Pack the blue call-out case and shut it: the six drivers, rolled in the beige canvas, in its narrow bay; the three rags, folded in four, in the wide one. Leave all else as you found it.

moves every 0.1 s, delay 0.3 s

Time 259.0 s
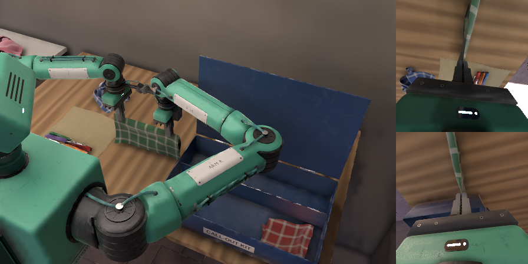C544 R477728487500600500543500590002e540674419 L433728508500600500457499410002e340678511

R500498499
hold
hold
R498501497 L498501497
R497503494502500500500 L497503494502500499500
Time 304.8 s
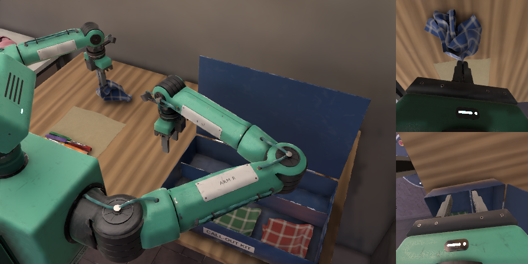C544 R479716461495600502543500590050e551672399 L408726558500600500573500432003e327676510

R497498502504500509500 L502465495500511500500
R497498502504500509500 L502465495500511500500e504483500
R496498502504500509500e505506487 L502466494500510500500
R496498502504500509500 L501465494500510500500
R497498502504500509497 L501466494500511500500
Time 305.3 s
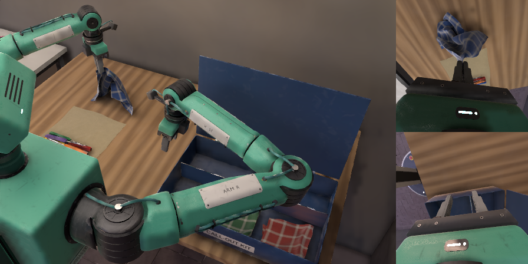C544 R478716462479597510543500590050e553675393 L409709555500600500558500419003e328669510

R497498502505500509500 L502466493500511500500
R497498502505500509500 L503467492500511500500e507486500
R497497501504500509500 L504469489500511500500e505477498
R497497501504500508500 L504471486500511500500e504475497
R497497502504500508500 L506473482500511500500e503477496
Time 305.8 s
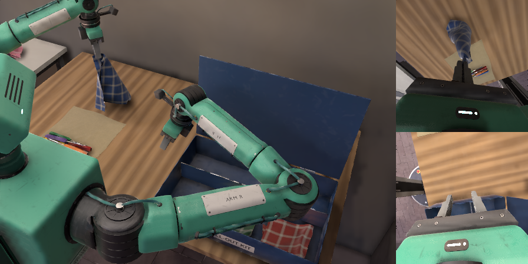C544 R476716464463591518543500590047e556679386 L410691552500600500541500409003e330660510

R497497502504500509500 L507475479500511500500e502481496
R497497502504500509500 L508477477500511500500e502483496
R497497502504500509500 L508478475500512500500e502481495
R497497502504500509500 L509479474500512500500e504483496
R497498501504500509500 L509479474500512500500e504483495
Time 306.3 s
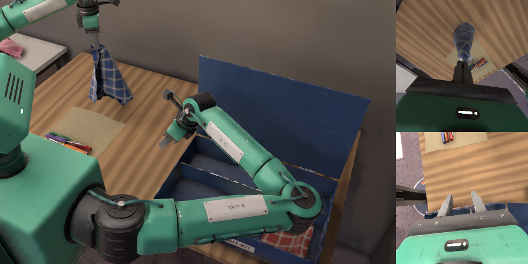C544 R475715466449583524543500590047e557683379 L413677544500600500521500402003e330648508

R497497502504500509500 L509480473500512500500e504481494
R497496502504500509500 L509481473500511499500e504484495
R497496502504500509500 L509485472499511499500
R496497502504500508500 L508488471499511500500
R496497502505500508500 L508491471500510500500e505493498
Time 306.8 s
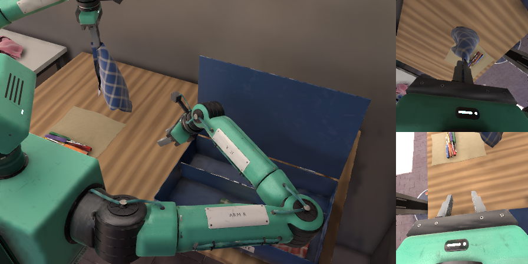C544 R474714467436571530543500590047e557688373 L418667530500600500498500400003e331637505

R497497502505500509497 L509493469500510500500e504486495
R498496501504500509497 L509495467500510500500e505487495
R498496501504500509500 L510496467500510500500e507493498
R497497502504500509500 L509497468500510500500
R497496502504500509500 L509497469500510500500
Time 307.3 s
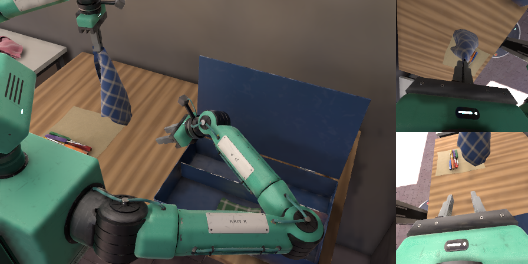C544 R472713469426557536543500590044e557692368 L423662514500600500479500402003e333630502

R497496501503500508500 L508498472499509500500
R498497501503500506500 L506498476499507499500
R498497501503500504500 L504498482500505499500
R497498500502500503500 L502498487500504500500
R498498500501500502500 L501498493
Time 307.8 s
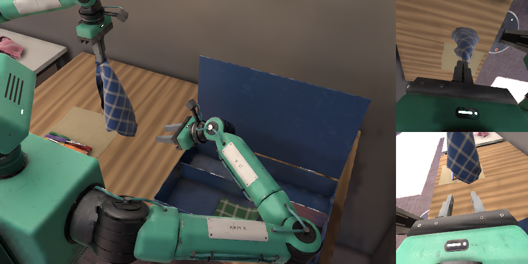C544 R472712470418542539544501590044e556697365 L428661498500600500461500408003e337627502

hold
hold
L498498499
hold
hold
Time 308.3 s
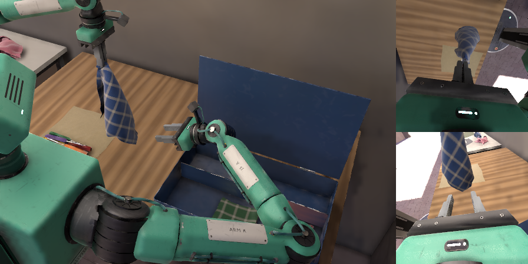C544 R471711470417537541544500590044e556700364 L429661493500600500457500410003e339627502

hold
hold
hold
R498498500 L498499500
hold
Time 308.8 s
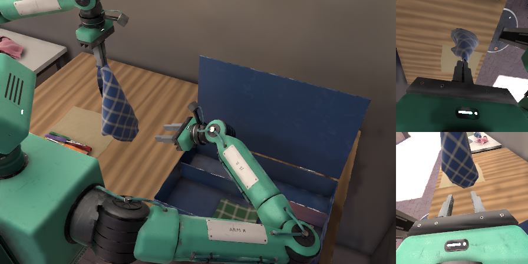C544 R471711470417537541544500590044e556700364 L429661493500600500457500410003e339627501

hold
hold
hold
hold
hold
